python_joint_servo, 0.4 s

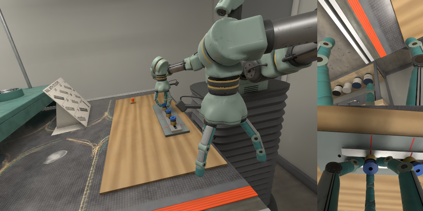R joints 71 41 -64 135 -145 140 153, 352 -174 71, 0 0 -100, 45 89 0, 30, tips 0 -22 146, 20 11 146, -20 12 146. L joints -3 112 6 115 -100 100 -95, 345 463 175, 0 0 -100, 0 -100 0, 142, tips 0 82 147, 71 -41 147, -71 -41 147. Torso joints 326. Base. Camera 522 763 436, -13 -92 -36, -98 18 -12
right.servo_j([1.244, 0.723, -1.124, 2.358, -2.529, 2.442, 2.678])
right.gripper.move(0.030)
right.move_thumb(0.000, -0.022, 0.146)
right.move_index(0.020, 0.011, 0.146)
right.move_middle(-0.020, 0.012, 0.146)
left.servo_j([-0.059, 1.947, 0.108, 2.004, -1.753, 1.747, -1.664])
left.gripper.move(0.142)
left.move_thumb(0.000, 0.082, 0.147)
left.move_index(0.071, -0.041, 0.147)
left.move_middle(-0.071, -0.041, 0.147)
torso.move(0.326)
base.move(0.000, 0.000, 0.000)

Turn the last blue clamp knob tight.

right.servo_j([1.250, 0.724, -1.131, 2.356, -2.522, 2.433, 2.649])
right.gripper.move(0.040)
right.move_thumb(0.000, -0.027, 0.146)
right.move_index(0.024, 0.014, 0.146)
right.move_middle(-0.024, 0.014, 0.146)
